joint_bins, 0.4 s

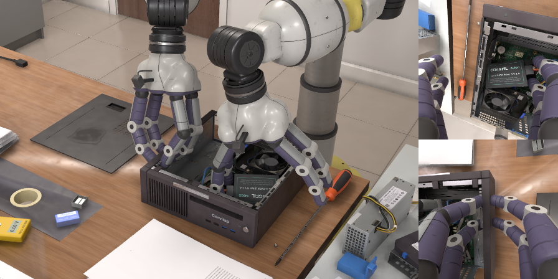R joints 79 -13 -60 28 56 -73 122, 1001 115 80, 30 22 -93, 11 -98 -19, 9, tips 28 -19 234, 29 16 232, -29 19 232, -29 -7 232. L joints 85 7 -81 22 -111 100 -59, 941 367 74, -15 23 -96, 27 -93 -26, 202, tips 30 115 235, 29 -115 234, -29 -116 235, -29 116 235. Torso joints 590. Camera 1924 924 930, -67 -50 -55, -61 79 2

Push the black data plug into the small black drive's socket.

128 128 128 128 128 128 128 0 128 128 128 128 128 128 128 128 128 128 128 128 128 128 128 129 128 128 129 254 128 128 128 128 128 128 128 128 128 128 128 128 128
